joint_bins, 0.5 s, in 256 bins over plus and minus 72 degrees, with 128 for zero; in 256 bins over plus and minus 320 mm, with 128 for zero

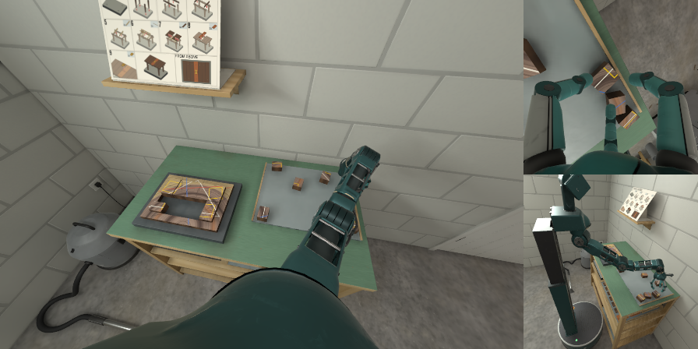R joints 25 54 50 16 -75 118, 644 -286 103, -1 -35 -94, -86 -47 19, 62, tips 0 -39 152, 34 20 152, -34 20 152. Torso joints 691. Base. Camera 106 15 733, 64 13 -76, 20 -98 0

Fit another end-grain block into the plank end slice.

131 129 117 130 138 125 107 128 128 128 128 128 128 128 128 128 128 128 128 128
